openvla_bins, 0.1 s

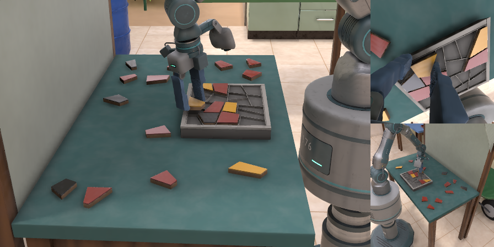R 34 -70 1336, 17 81 56, 70 -50 51, 46. Base. Camera 604, -2 -89 -45

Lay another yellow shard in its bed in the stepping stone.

128 128 128 128 128 128 117 128 128 128
